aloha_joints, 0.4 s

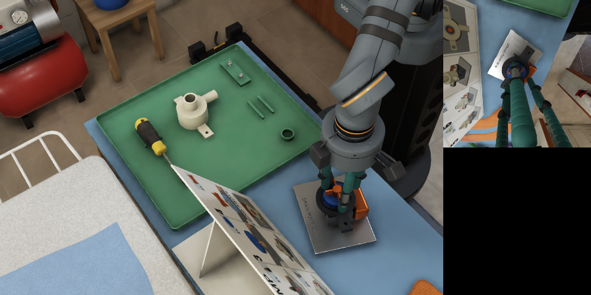R joints -63 33 34 85 -20 73 46, 482 346 918, -1 0 -100, -59 -81 1, 50. Torso joints 699. Base. Camera 933 727 1862, -28 -51 -81, -83 55 -6
[-1.106, 0.578, 0.592, 1.481, -0.350, 1.269, 0.808, 0.39, 0.699, 0.000, 0.000, 0.000]

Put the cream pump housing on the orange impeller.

[-1.068, 0.561, 0.540, 1.463, -0.380, 1.355, 0.758, 0.45, 0.699, 0.000, 0.000, 0.000]
